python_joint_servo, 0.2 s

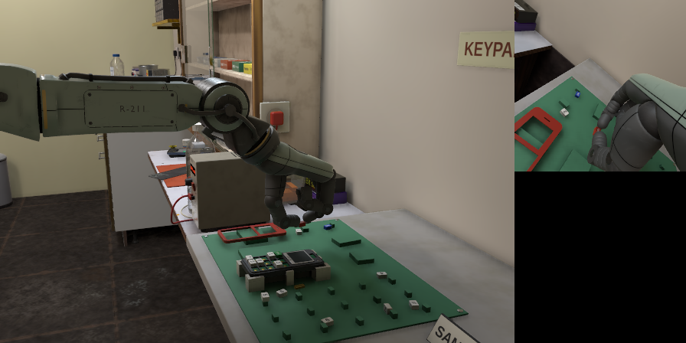R joints -18 -6 93 2 -43 -3, 533 174 42, 12 4 -99, 93 34 13, 0, tips 22 41 129, 24 68 131, 8 54 78, -13 50 69. Torso joints 826. Base. Camera 397 -592 342, 7 96 -26, 100 -8 -1
arm.servo_j([-0.315, -0.104, 1.622, 0.036, -0.745, -0.050])
arm.gripper.move(0.000)
arm.move_thumb(0.022, 0.041, 0.129)
arm.move_index(0.024, 0.068, 0.131)
arm.move_middle(0.008, 0.054, 0.078)
arm.move_ring(-0.013, 0.050, 0.069)
torso.move(0.826)
base.move(0.000, 0.000, 0.000)

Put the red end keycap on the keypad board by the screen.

arm.servo_j([-0.364, -0.126, 1.643, -0.174, -0.757, 0.251])
arm.move_thumb(0.023, 0.045, 0.127)
arm.move_index(0.026, 0.064, 0.130)
arm.move_middle(0.008, 0.053, 0.078)
